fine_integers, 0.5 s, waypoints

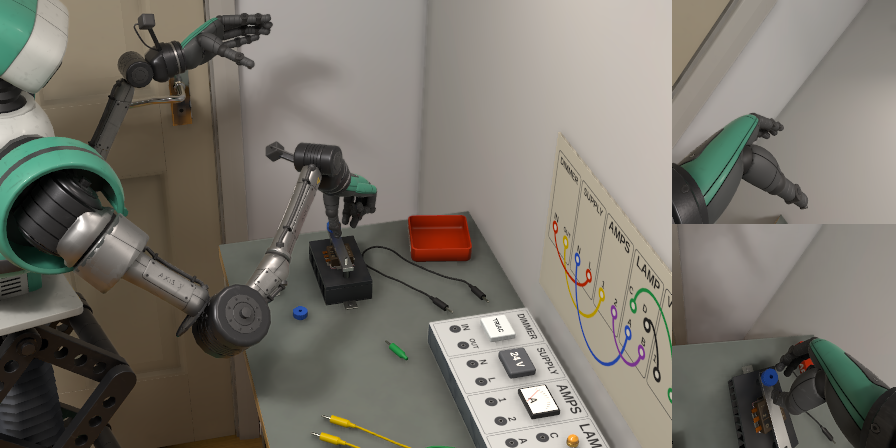R 560 -128 90, -1 -1 -100, 89 45 -1, 26, tips 15 26 124, 24 67 125, 6 67 125, -10 40 66, -21 39 60. L 522 112 362, 74 -67 -8, -66 -70 -27, 96, tips 15 12 123, 21 -106 124, 4 -106 125, -13 -107 122, -28 -104 102. Camera -299 -1540 1242, 42 70 -57, 86 -51 0
56048,-12817,9007,-16442,-26761,226,2588,1457,2597,12430,2375,6694,12504,637,6676,12497,-959,4036,6618,-2142,3909,5969,52206,11205,36223,18404,-10256,18916,9600,1504,1196,12310,2112,-10564,12424,397,-10617,12530,-1256,-10692,12154,-2814,-10438,10221

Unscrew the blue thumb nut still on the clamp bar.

54783,-11380,9015,-16462,-26761,227,2459,1457,2697,12430,2361,6638,12530,637,6688,12494,-963,4035,6624,-2125,3910,5977,52222,11238,36227,18401,-10254,18921,9600,1502,1195,12310,2112,-10562,12425,396,-10616,12531,-1257,-10692,12153,-2815,-10437,10222
